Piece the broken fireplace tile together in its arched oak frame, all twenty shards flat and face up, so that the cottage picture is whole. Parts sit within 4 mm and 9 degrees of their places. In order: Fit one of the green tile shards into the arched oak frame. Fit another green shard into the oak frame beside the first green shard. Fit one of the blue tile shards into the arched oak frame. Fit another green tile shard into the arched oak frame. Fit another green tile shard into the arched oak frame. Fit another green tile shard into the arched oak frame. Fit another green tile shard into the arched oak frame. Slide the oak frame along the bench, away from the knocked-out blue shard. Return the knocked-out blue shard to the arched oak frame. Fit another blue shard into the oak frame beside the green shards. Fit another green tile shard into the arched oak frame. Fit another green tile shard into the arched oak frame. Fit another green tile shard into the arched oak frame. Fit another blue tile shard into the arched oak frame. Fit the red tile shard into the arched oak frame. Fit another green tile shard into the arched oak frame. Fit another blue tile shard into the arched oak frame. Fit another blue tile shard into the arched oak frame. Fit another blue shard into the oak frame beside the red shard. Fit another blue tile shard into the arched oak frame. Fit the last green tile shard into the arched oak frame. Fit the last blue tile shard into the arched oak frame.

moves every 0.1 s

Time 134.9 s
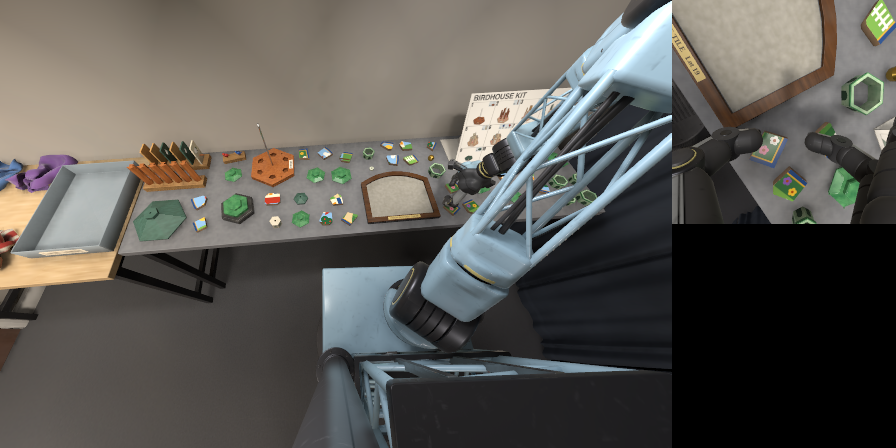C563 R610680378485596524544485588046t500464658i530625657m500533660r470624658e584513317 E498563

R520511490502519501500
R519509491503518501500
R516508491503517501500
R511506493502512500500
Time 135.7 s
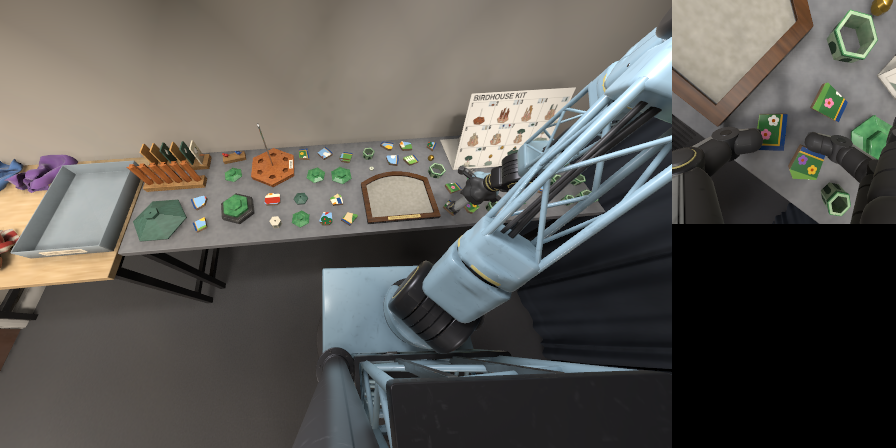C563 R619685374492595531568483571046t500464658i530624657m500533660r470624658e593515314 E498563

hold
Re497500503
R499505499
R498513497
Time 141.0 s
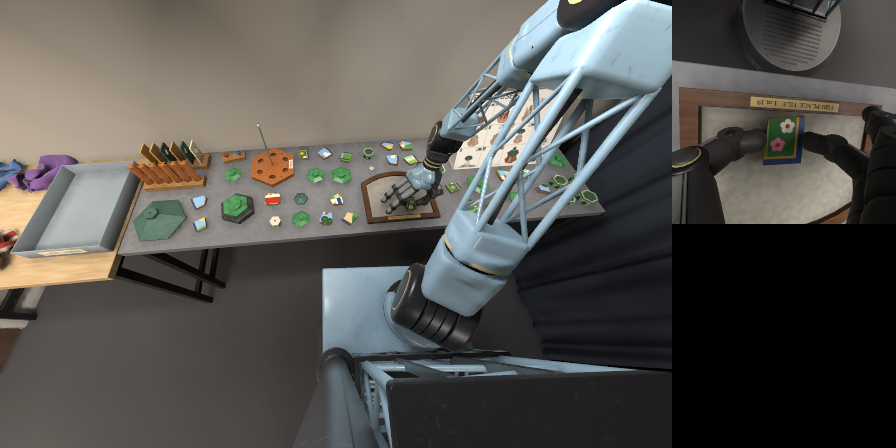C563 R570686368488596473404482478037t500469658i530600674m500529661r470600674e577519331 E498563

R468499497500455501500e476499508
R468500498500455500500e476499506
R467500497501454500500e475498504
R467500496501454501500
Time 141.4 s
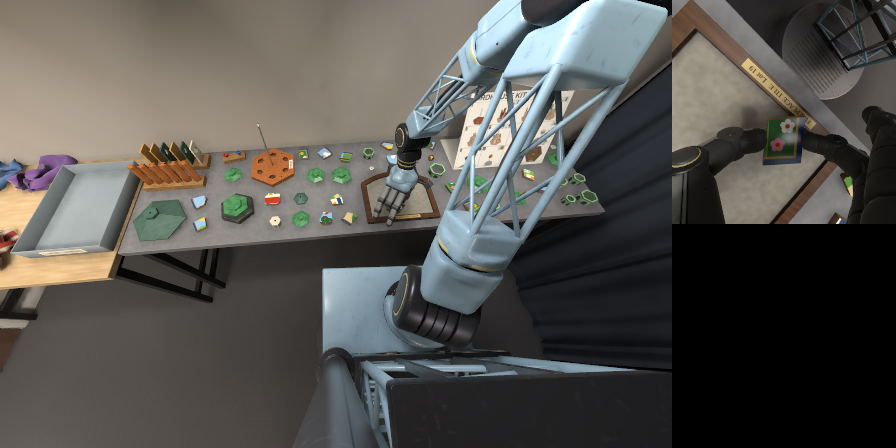C563 R557686366506596471437481424037t500469658i530600674m500529661r470600674e567518333 E498563

R468499496500454501500
R471499496500456501500
R474499497500459501500
R482499498500469500500
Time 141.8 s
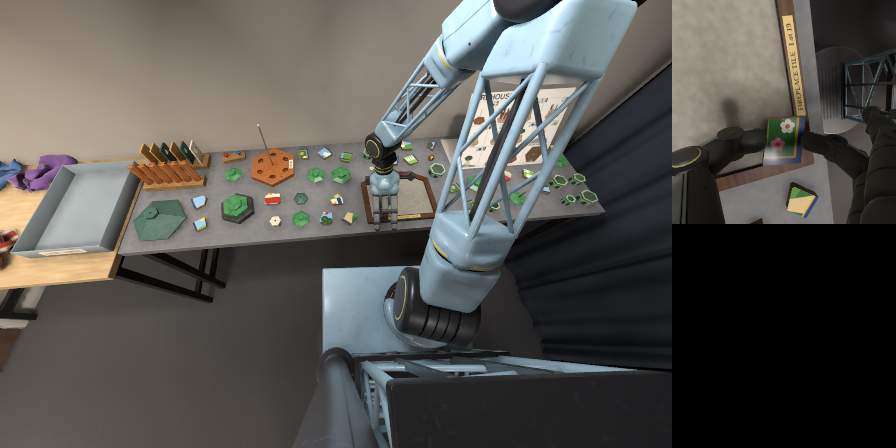C563 R546686365520596480495481402037t500469658i530600674m500529661r470600674e559517333 E498563

R490500498500481500500
R495500499500492500500
hold
R500500500500500500500
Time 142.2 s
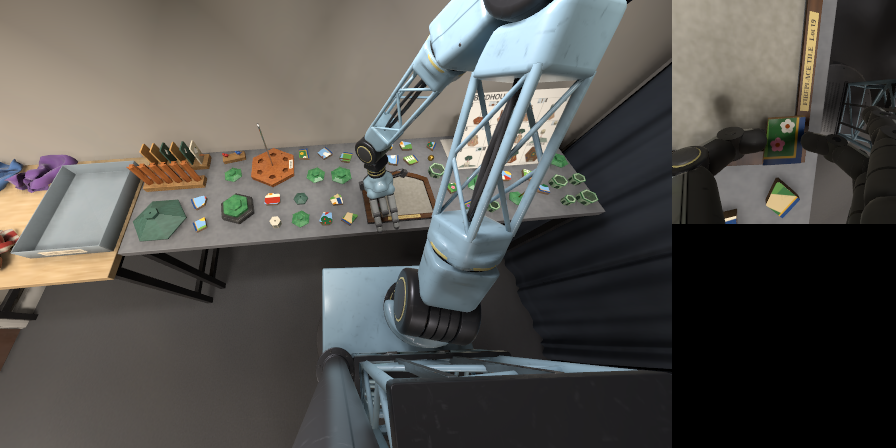C563 R543686365524596484512481403037t500469658i530600674m500529661r470600674e556517333 E498563

hold
hold
R500502500
R500505500500501501500
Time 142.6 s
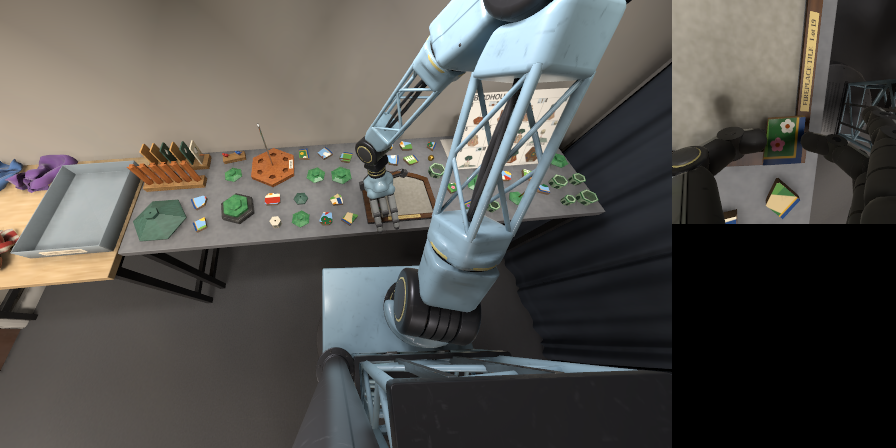C563 R543687365524596484512481403037t500469658i530600674m500529661r470600674e556517333 E498563

R500508500
R501509500499501501500
R500508500
R500507501
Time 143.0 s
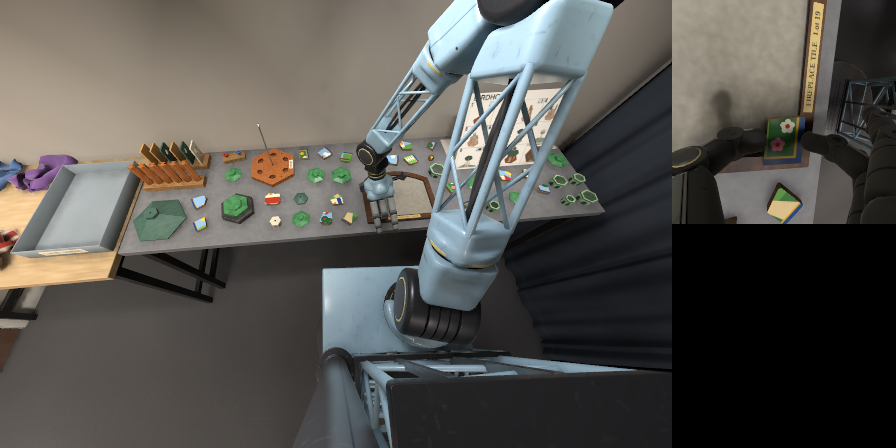C563 R543690365523596483511480403037t500469658i530600674m500529661r470600674e557519337 E498563

R500505500
R500504500
R500505500
R500507500
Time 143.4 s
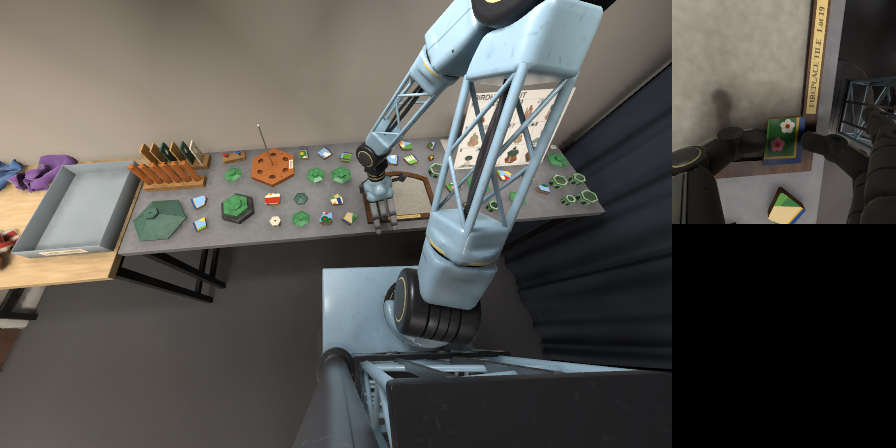C563 R543692365523596483512480403037t500469658i530600674m500529661r470600674e556521339 E498563

R500506499
R499503499
hold
R500501499
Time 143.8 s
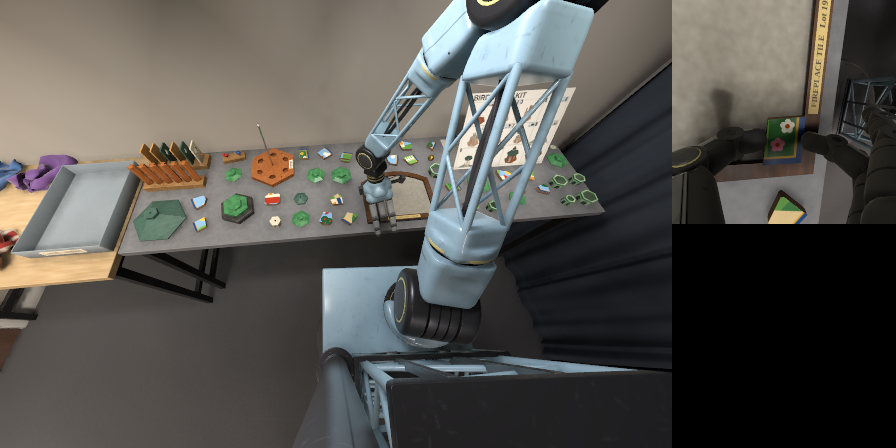C563 R543694365523596483512480403037t500469658i530600674m500529660r470600674e556522340 E498563

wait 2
Rt500502499m500496499
Rt500501500m500499500
Rt500499500m500501500
hold
Rt500498500m500502500
Rt500498500
Rt500496500m500503500
Rm500502500
Rt500496501
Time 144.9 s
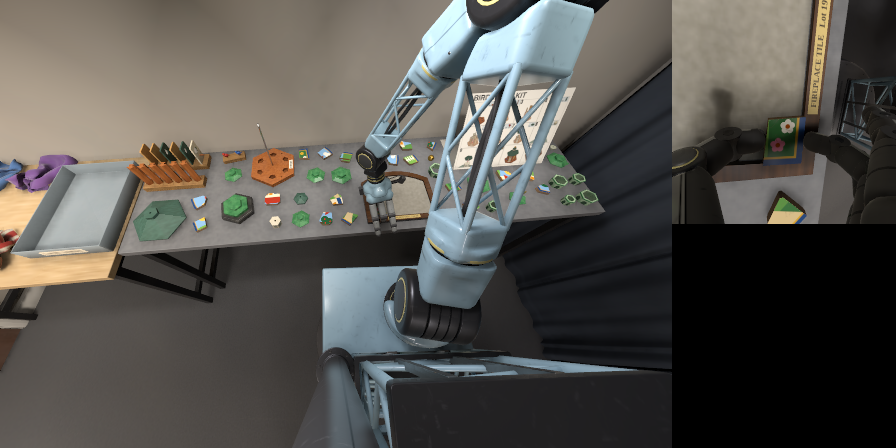C563 R543694364523596483512480403043t500466657i530600674m500532660r470600674e556522340 E498563

hold
R500499500
R500497500
R500493500t500498501
R500486500t500501500i500510494r500510494
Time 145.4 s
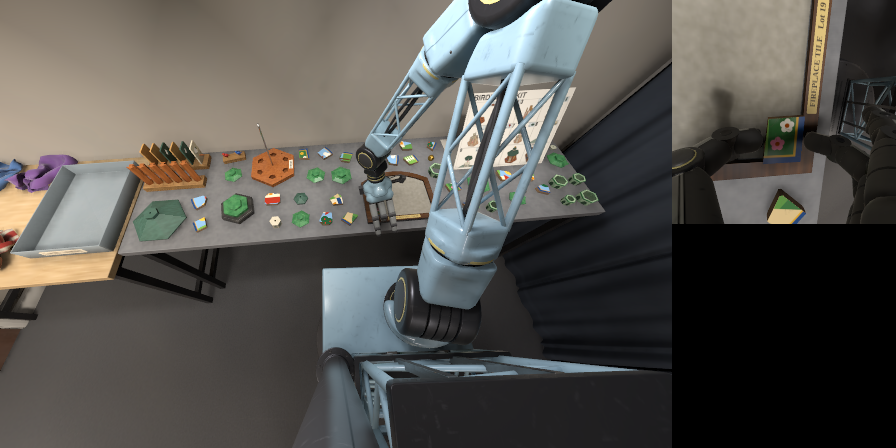C563 R543693364523596483512480403045t500464658i530600674m500533660r470600674e556521339 E498563

R500484501500501500500t500500499i500516490m500501500r500516490
R502489503500505501500i500516490r500516490
R506497509500514501500i500514490r500513491
R513501520500528502500i500510492r500510492
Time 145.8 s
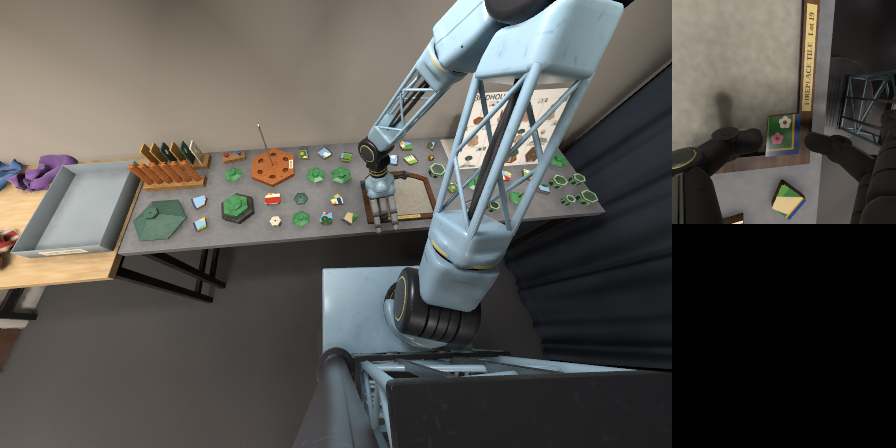C563 R544688366520596481503480402046t500464657i530617663m500533660r470617663e559518335 E498563

R519501531501539503500i500507494r500507494
R526500540501546503500r500505496
R529500544502548503500t500500501i500502498
R529501545503548503500
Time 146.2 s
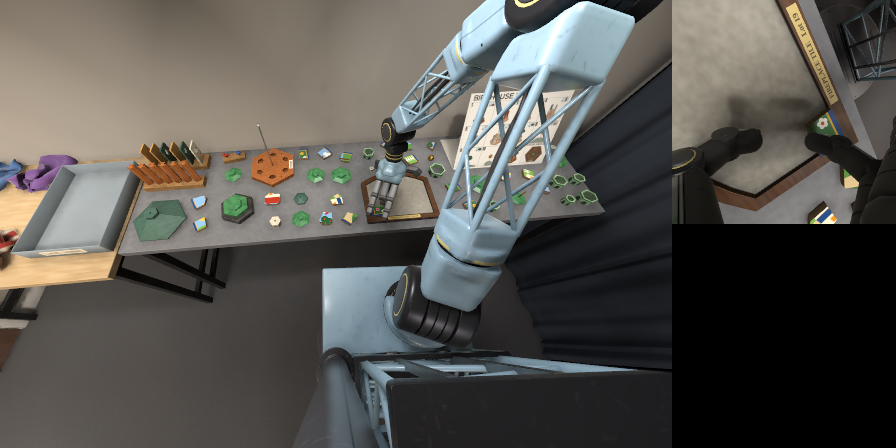C563 R552688381503597475447481418046t500464657i530624658m500533660r470625657e570523340 E498563

R529501544503548502500e522511507
R529501544503549502500e518510506
R529501544504549501500e515508505
R529501543504549500500
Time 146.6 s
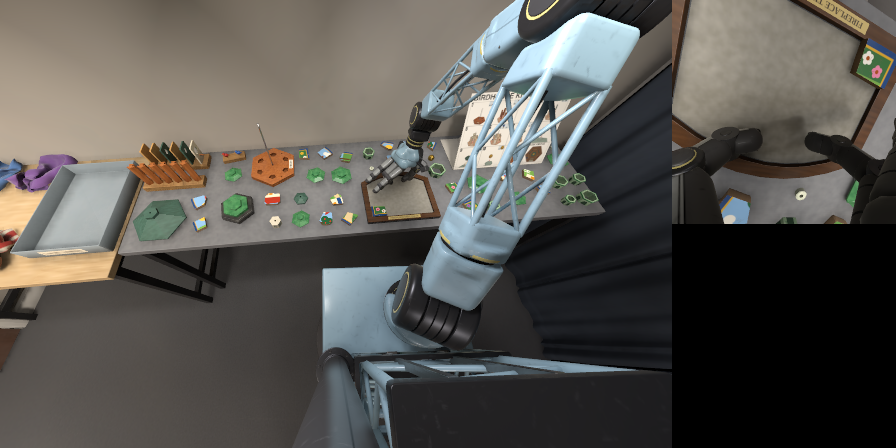C563 R564689399486598483406481470046t500464658i530624657m500533660r470625657e578528342 E498563

R529500543505548499500
R528501544505548499500
R527501543504548498500
R526501543504549498500
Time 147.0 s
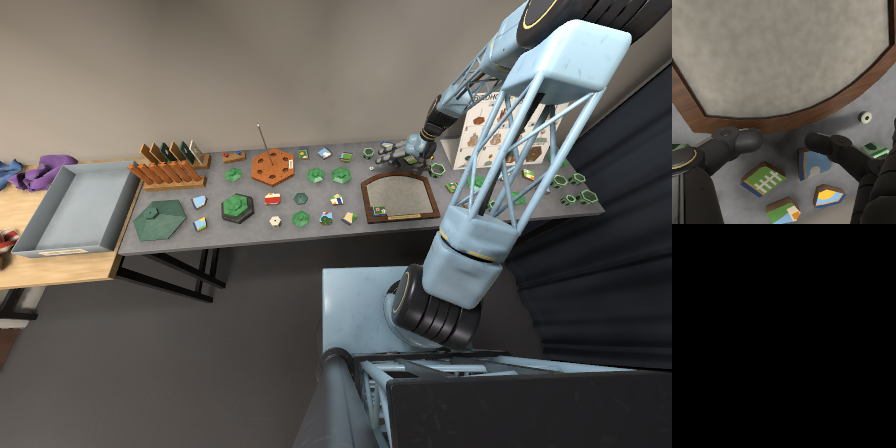C563 R575689417481598500409482536046t500464658i530624657m500533660r470625657e579531346 E498563

R525500542504548497500
R523500538503546496500
R518500532503541496500
R510500521502529497500
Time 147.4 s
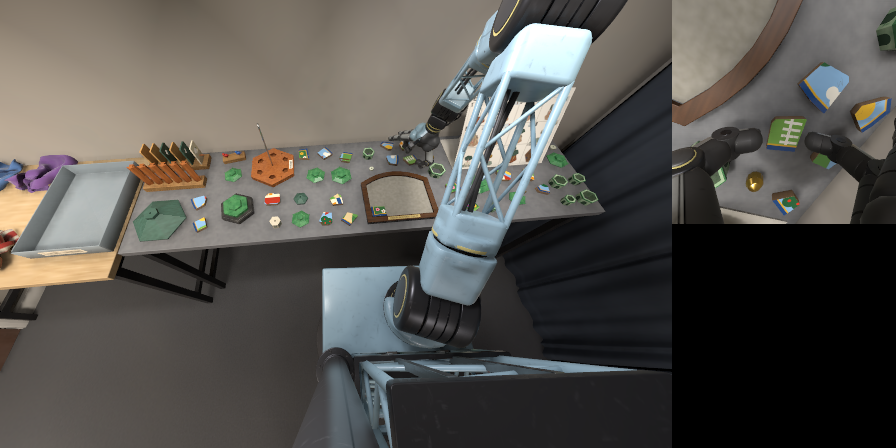C563 R585689433489599513449483584046t500464658i530624657m500533660r470625657e571533351 E498563

R506500510502516498500e482502506
R502500503501506499500e489500503
hold
hold
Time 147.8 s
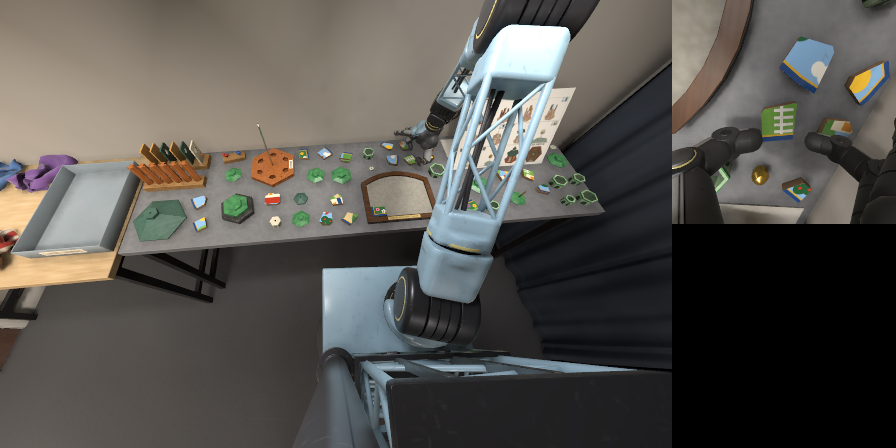C563 R586689436493598516462483591046t500464658i530624657m500533660r470625657e567534353 E498563

hold
R499508499500500499500
R498515498
R499518498
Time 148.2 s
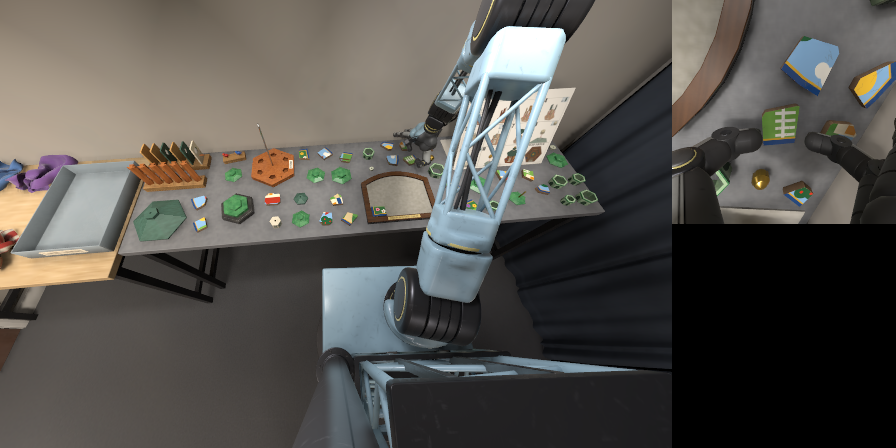C563 R586692436494599516462483591046t500464658i530624657m500533660r470625657e567535354 E498563

R500515499
R500511500
R499508500
hold
